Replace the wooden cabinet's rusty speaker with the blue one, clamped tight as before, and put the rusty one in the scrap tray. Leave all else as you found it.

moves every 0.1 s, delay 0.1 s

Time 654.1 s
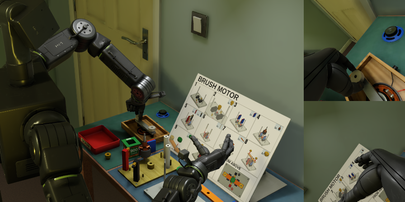C527 R540659505498484599600499502081t513490603i518589604m503590605r489590602l476588586e471683406 L486708625500600500536500407011t512477604i513445605m506463553r492466548l482466543e434621618

L499498500500501500500t501495499i501506499
L499497500500503500500t500501500i500499500r500501500
L500498500500508500500i499499500r500501500
L499498500500522500500t500501500i500498500e491493504
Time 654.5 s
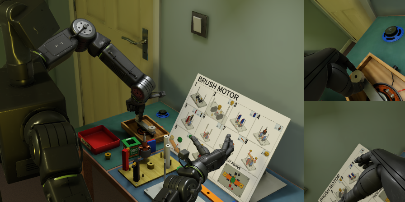C527 R540659505498484599600499502081t513490603i518589604m503590605r489590602l476588586e471683406 L485708625500600500535500406012t512478604i513444605m506463553r492465548l482466543e434621618

L499499500500538500500t500502500i500498500
L499499499499553500500t500505500i500495500m500500501r500500501l500500501e463498518
L498500499499562501500i500495500m500501505r500500503l500502502e444515527
L499500499499568500500m500502506r500501503l500501504e429530530
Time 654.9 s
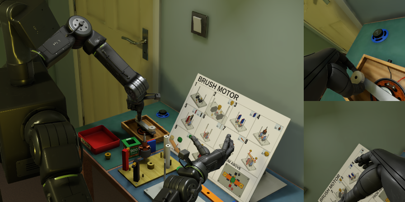C527 R540659505498484599600499502081t513490603i518589604m503590605r489590602l476588586e471683406 L486708625500600500502500400017t512481604i512441605m506463553r492466548l482466544e428619621

L499499499500570499500m500501506r500500505e424540526
L499499501500571499500m499500505e429538518
L498498502501570498500l500500501e440528510
L498498503501566498500r500500502l501501503
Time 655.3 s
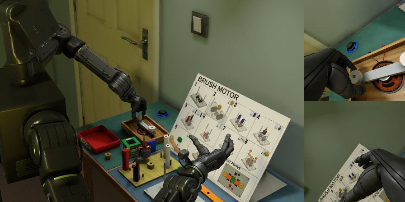C527 R540659505498484599600499502081t513490603i518589604m503590605r489590602l476588586e471683406 L486708624498600499432498426021t512484604i513437605m506464560r492466553l482467547e406629629

L498498502500561498500e476503501
L500498501500556498500l500500501
L501497502499553498500e496509501
L502497502499553498500
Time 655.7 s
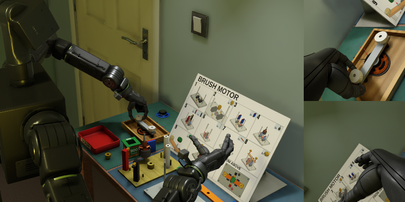C527 R540659505498484599600499502081t513490603i518589604m503590605r489590602l476588586e471683406 L485709625497600500401497488021t512484604i513437605m505464562r492466555l482467550e396632630

L501498501499557498500l500500501
L501498500499563498500
L501497498498568498500
L501497497497564498500
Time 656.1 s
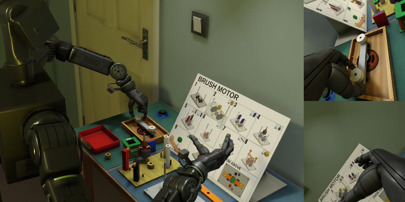C527 R540659505498484599600499502081t513490603i518589604m503590605r489590602l476588586e471683406 L485709626497600502412497547021t512484604i513437605m505464562r492466555l482467550e399637630

L501497497497545498500
L500498497498525498500
hold
hold
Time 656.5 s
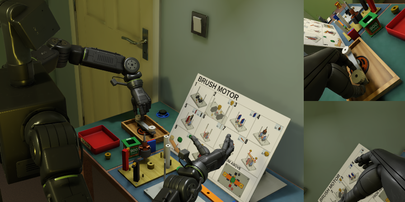C527 R540660505498484599600500502081t513490603i518589604m503590605r489590602l476588586e471683406 L486708625500600500450500587021t512484604i513437605m505464562r492466555l482467550e409642628

hold
Li500501500
L500500500501499500500t500496500i500505500
hold
L499499500501498500500i500505500
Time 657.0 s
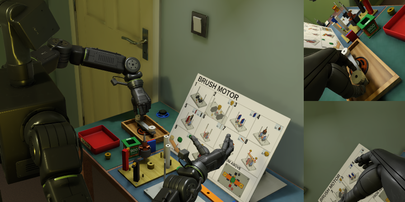C527 R540659505498484599600499502081t513490603i518589604m503590605r489590602l476588586e471683406 L486708625500600500453500588021t512484604i513437605m505464562r492466555l482467550e409642628

L499499500500495500500t500496501i500505500
L499499499500490500500i500505500
L499500499500476500500t500496500i500501500
L499501500500460500500t501496499i501506499l501500499e473490505
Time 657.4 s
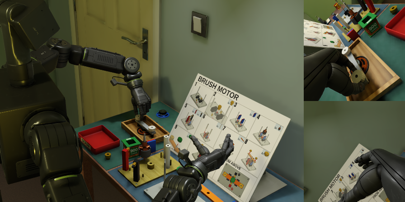C527 R540659505498484599600499502081t513490603i518589604m503590605r489590602l476588586e471683406 L486708625500600500448500586014t512479605i513442606m505464562r492466555l482467550e408642629

Re501497500 L498501500501446500500t502488496i502513496m500499498r500500498l501500498
L498501500500439500500t503482494i502519493m501500497
L498501499500439499500i502520493r500500497l500500498e475482502
Re500500500 L498501497499442498500m500500497l500500498e481493501
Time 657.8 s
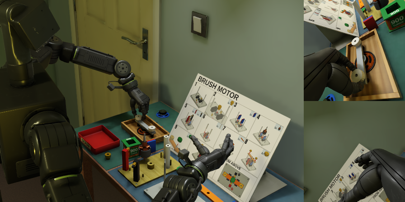C527 R540659505498484599600499502081t513490603i518589604m503590605r489590602l476588586e471683406 L486708626498600502413497550010t512476604i513444605m505463560r492466554l483467549e399637630

Re501501502 L498500497499443498500t503484495r500500498e486506500
L499500497500440498500m500500497r500500498l501500498
L500500499501436498500r500500498
L501499500502433497500
